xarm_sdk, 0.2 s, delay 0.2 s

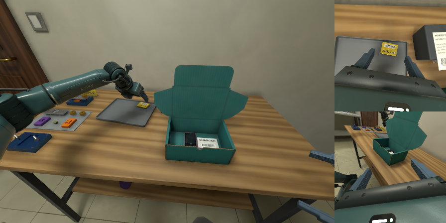R 326 -248 130, 52 82 -25, 82 -40 40, 110. L 653 297 79, 58 -9 -81, -16 -99 0, 84. Base. Camera 115 20 410, 79 19 -58, 23 -97 0
right.set_servo_cartesian([325.6, -248.2, 129.7, 121.8, -61.9, 118.7])
right.set_gripper_position(850)
left.set_servo_cartesian([652.5, 297.5, 79.0, -179.7, -35.8, -9.2])
left.set_gripper_position(646)
base.move(0.0, 0.0, 0.0)

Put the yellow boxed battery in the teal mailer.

left.set_servo_cartesian([682.3, 294.6, 33.2, -179.7, -35.7, -9.2])
